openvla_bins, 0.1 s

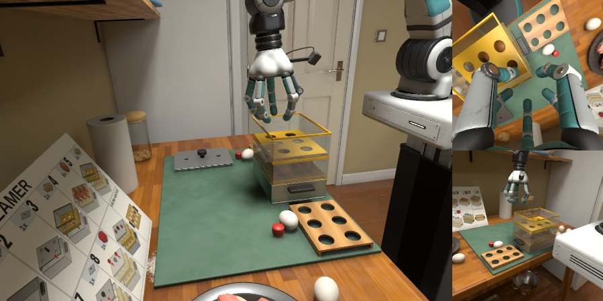R 119 -91 713, 15 93 33, -96 22 -19, 59, tips 0 -37 146, 36 -12 147, 22 30 146, -22 30 146, -35 -12 147. Base. Camera 459, -4 -92 -38

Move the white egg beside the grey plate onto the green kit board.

131 136 112 122 123 130 94 128 128 128 128 128 128 128 128 128 128 128 128 128 128 128 128 128 128
